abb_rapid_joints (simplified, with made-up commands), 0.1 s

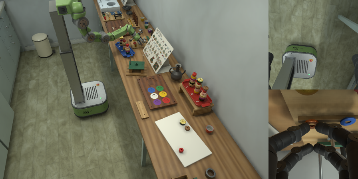R joints -22 17 35 44 2 -72 -41, 714 -19 896, 63 -5 -78, 7 100 0, 7, tips 18 -12 146, 18 11 145, -18 7 145, -18 -8 145. L joints 89 30 69 1 137 124 -126, 95 751 1008, 0 0 -100, 100 10 0, 126, tips 18 74 147, 18 -74 147, -18 -74 147, -18 74 147. Torso joints 744. Base. Camera 70 -1900 2141, 20 68 -71, 96 -28 0
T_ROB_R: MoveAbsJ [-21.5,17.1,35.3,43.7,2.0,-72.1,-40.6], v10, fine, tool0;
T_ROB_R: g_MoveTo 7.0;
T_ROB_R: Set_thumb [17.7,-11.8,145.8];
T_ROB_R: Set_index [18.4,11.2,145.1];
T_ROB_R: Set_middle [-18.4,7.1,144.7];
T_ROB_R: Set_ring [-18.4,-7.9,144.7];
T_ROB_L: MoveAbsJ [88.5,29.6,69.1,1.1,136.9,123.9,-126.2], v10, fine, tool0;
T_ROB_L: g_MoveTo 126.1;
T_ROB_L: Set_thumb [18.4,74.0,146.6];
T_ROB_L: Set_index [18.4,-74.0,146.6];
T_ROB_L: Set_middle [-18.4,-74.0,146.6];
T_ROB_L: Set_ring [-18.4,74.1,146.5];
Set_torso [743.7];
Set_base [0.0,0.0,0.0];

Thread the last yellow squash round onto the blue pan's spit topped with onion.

T_ROB_R: MoveAbsJ [-21.6,17.0,35.3,43.8,2.0,-72.1,-40.6], v30, fine, tool0;
T_ROB_R: g_MoveTo 0.0;
T_ROB_R: Set_thumb [18.1,-9.8,145.3];
T_ROB_R: Set_index [18.4,8.5,144.3];
T_ROB_R: Set_middle [-18.4,6.4,144.5];
T_ROB_R: Set_ring [-18.4,-7.6,144.4];
Set_base [-0.1,-0.2,0.0];
